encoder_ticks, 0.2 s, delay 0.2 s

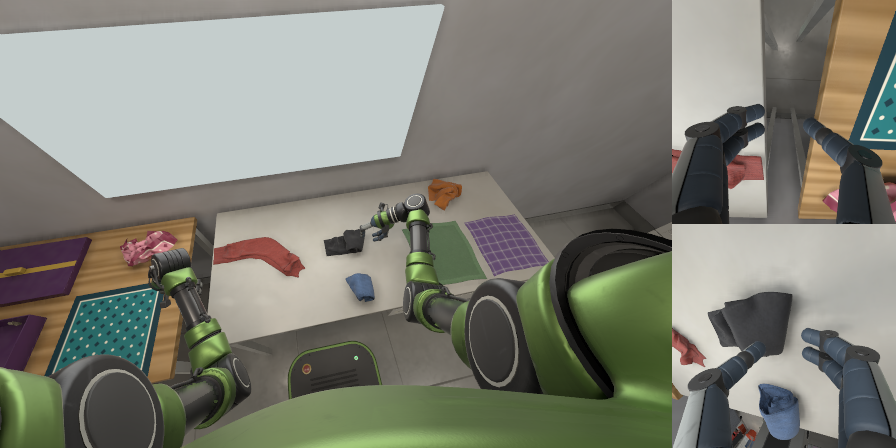R joints 20 15 74 60 -100 83, 547 -238 869, 5 35 -94, -13 -93 -35, 39, tips 0 -29 146, 12 27 147, -12 28 147. L joints 25 1 100 -36 -82 -118, 439 455 883, 0 0 -100, 3 100 0, 42, tips 0 30 145, 12 -29 147, -12 -29 147. Torso joints 708. Base. Head -11 57. Camera 102 -13 1701, 53 -10 -84, -19 -98 0
2275,2215,2895,2731,913,2995,39,0,-29,146,12,27,147,-12,28,147,2328,2063,3186,1644,1112,710,42,0,30,145,12,-29,147,-12,-29,147,708,0,0,2048,1925,2697

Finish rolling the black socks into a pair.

2333,2213,2791,2843,949,2921,40,0,-30,145,12,28,147,-12,28,147,2328,2064,3185,1644,1112,710,42,0,30,145,12,-29,147,-12,-29,147,708,0,0,2048,1925,2697
